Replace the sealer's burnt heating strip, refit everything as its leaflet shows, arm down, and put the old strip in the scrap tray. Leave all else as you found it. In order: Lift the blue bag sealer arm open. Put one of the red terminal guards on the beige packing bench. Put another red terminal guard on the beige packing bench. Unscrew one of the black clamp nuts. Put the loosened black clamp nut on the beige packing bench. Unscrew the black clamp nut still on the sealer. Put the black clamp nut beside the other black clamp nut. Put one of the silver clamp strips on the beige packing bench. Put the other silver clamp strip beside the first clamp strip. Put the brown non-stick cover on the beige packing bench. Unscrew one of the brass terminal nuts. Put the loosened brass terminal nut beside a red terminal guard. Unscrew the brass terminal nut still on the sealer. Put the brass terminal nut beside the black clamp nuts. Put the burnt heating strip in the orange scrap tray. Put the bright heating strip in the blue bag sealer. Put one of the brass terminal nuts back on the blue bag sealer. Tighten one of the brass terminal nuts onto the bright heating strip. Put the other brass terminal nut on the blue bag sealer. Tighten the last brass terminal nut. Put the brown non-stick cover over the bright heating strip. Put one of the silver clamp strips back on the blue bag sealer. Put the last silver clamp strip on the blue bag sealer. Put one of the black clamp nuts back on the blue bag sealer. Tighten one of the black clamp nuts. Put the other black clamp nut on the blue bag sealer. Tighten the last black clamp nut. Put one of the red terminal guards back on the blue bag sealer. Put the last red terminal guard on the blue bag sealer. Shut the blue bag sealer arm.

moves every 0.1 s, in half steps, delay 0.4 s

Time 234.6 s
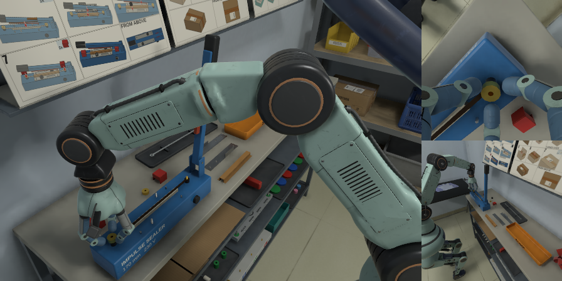C535 R449640361499600500411499546026t500479646i518511646m482511647e531550353

R500500500502616500500
R500500500502616500500
R500500500500616500500
R500500500500616500500
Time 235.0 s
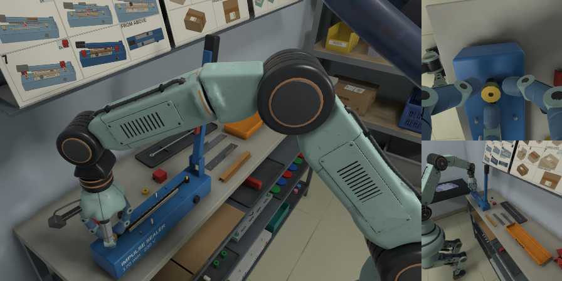C535 R449640361500600500479500598026t500479646i518511646m482511647e531550353

R500502500500618500500
R500506500502612500500
R500506500502576500500
R500502500500532500500
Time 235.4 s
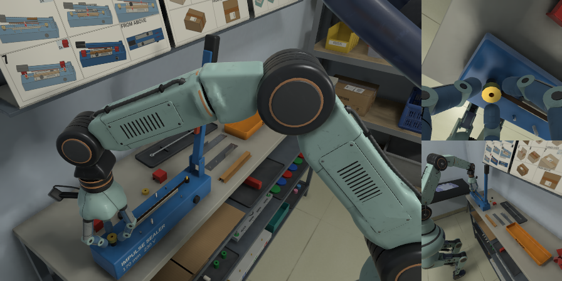C535 R449640361500600500561500579026t500479646i518511646m482511647e531550353

hold
R500500500
Rt500503500i497498500m503498500
Rt500504500i496498500m504497500
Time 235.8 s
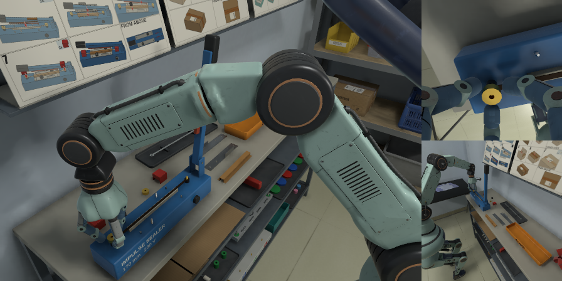C535 R449641361500600501599500515026t500479646i518511646m482511647e531551353

Rt500504500i496498500
Rt500504500i496498500m504497500
Ri498499500m501500500
Rt500505498i493496496m508496496
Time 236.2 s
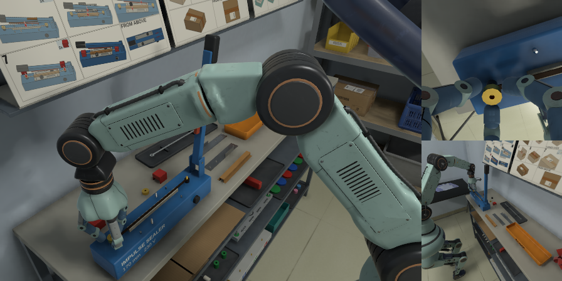C535 R449641361500600500599500512023t500481646i517510646m483510647e531551353

Rt500511494i485491491m516491490
Rt500516491i479488486m522487485
R500500500500496500500i480489487m521488486
R500498500500460500500t500514492
R500498500500416500500i481490488
R502498500500392500500
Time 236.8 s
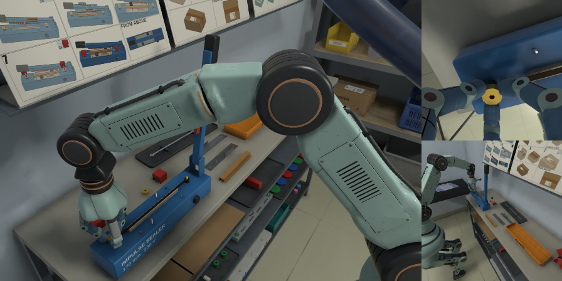C535 R449641361500600500599500512015t500485646i514508646m486508646e531551353

R502498500500384500500
R502498500500384500500
R502498500498384500500
R500498500498382500500
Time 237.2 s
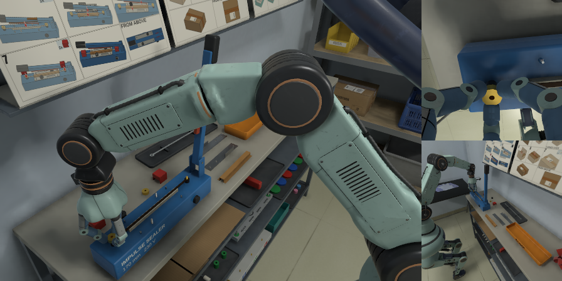C535 R449641361500600500591500542014t500486645i513507645m486508646e531551353

R500498500500384500500i481492488m520489487
R502498500500382500500
R502498502500384500500
R500498502500384500500
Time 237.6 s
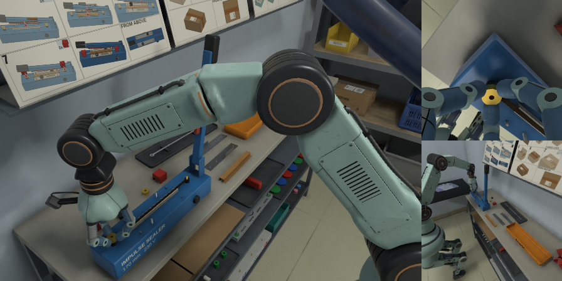C535 R449641361499600500526500597014t500485646i513507645m486507646e531551353

R500498502500384500500
R500498502500384500500
R500498502500384500500
R500498502500384500500
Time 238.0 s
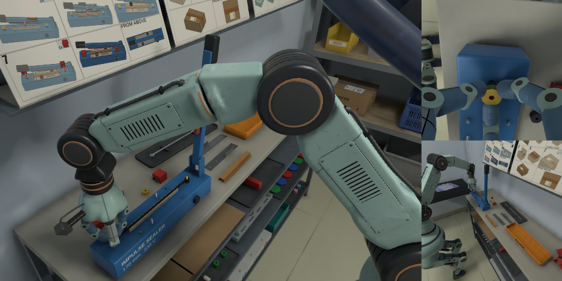C535 R449641361499600500442499581014t500485645i513507645m486507646e531550353

R500498502500384500500
R500498502500384500500
R498498502500384500500
R498498502500384500500
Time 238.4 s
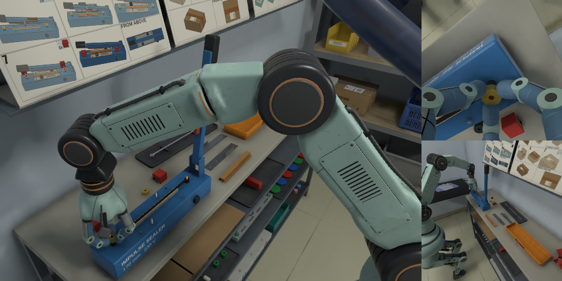C535 R449641361499600500400499507014t500485645i513507645m486507646e531550353

R498498502500384500500
R498498502500384500500
R498498500500384500500
R498498500500384500500
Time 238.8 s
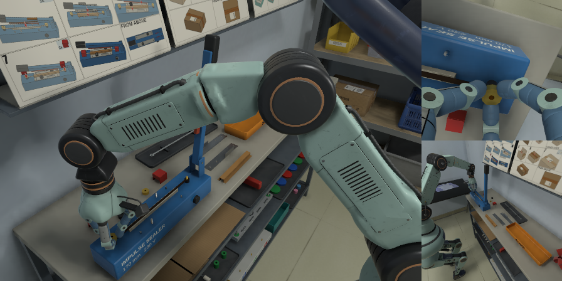C535 R449641361499600500431500428014t500485645i513507645m486507646e531550353

R498498500500386500500
R498498500500422500500
R498498500500470500500
hold
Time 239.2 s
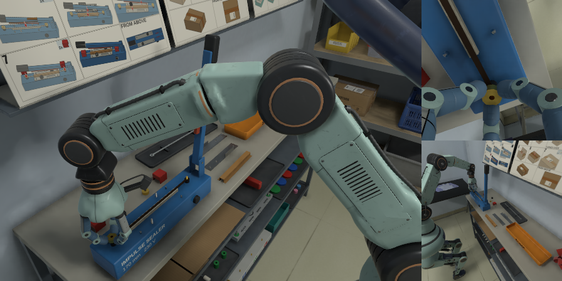C535 R449641361500600500511500401014t500485645i513507645m486507646e531550353

hold
Rt500509496i488494494m513493493
Rt500502499i498499499m502499499
Rt500498500i501501500m499501500
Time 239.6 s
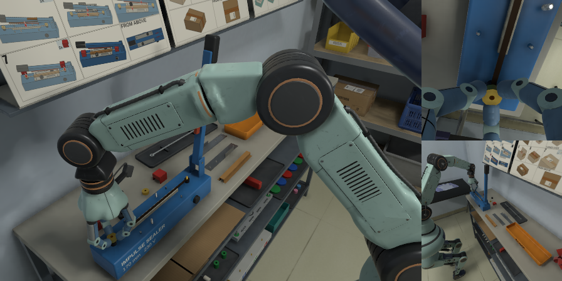C535 R449641362500600500563500422014t500486645i513507645m486507646e531551353

Rt500497500i502501500m497501500
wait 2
R500498500500518500500i500500499
R500496500500560500500
R500494500500596500500
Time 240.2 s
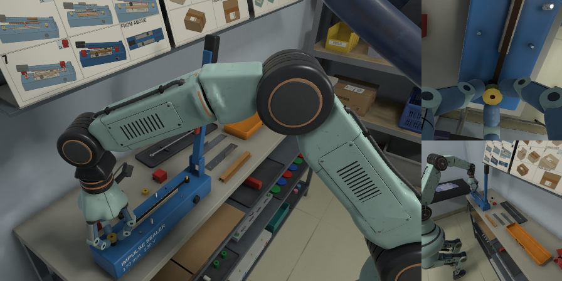C535 R449641361500600500563500422019t500483646i515509646m484509646e531551353

R500496500500610500500
R500500500500614500500m500501500
R500502500500614500500t500498500i501501501m499501500
R500500500500612500500
